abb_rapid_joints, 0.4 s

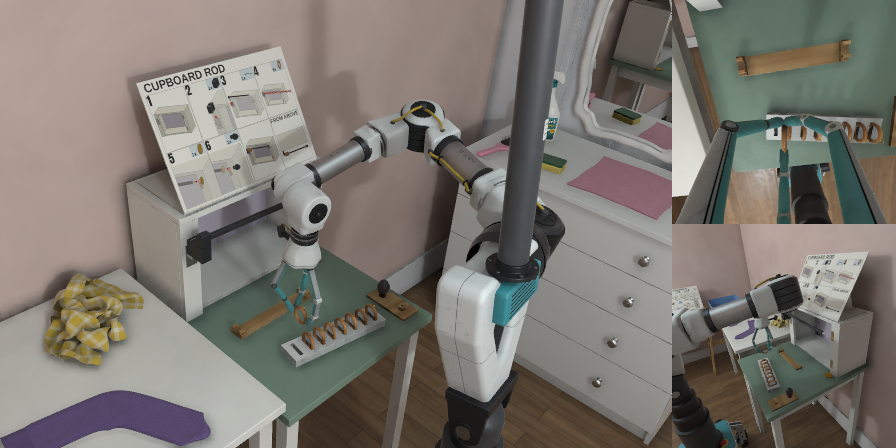R joints 110 26 -107 105 -86 75 31, 483 -2 110, 8 0 -100, -69 -73 -5, 29, tips 0 -7 199, 6 3 200, -43 25 199. Torso joints 266. Base. Camera -283 939 1133, 49 -68 -54, -79 -61 7
MoveAbsJ [109.8,26.0,-107.3,104.7,-85.6,75.4,30.5], vmax, fine, tool0;
g_MoveTo 29.3;
Set_thumb [0.0,-6.8,199.3];
Set_index [6.2,3.1,200.0];
Set_middle [-42.8,24.8,199.5];
Set_torso [265.9];
Set_base [0.0,0.0,0.0];

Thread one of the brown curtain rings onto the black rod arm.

MoveAbsJ [116.3,41.1,-107.9,110.2,-88.5,76.8,19.2], vmax, fine, tool0;
g_MoveTo 14.3;
Set_thumb [0.0,-3.8,198.0];
Set_index [0.8,1.7,198.4];
Set_middle [-34.4,20.1,198.7];
Set_base [-0.1,-0.1,0.0];
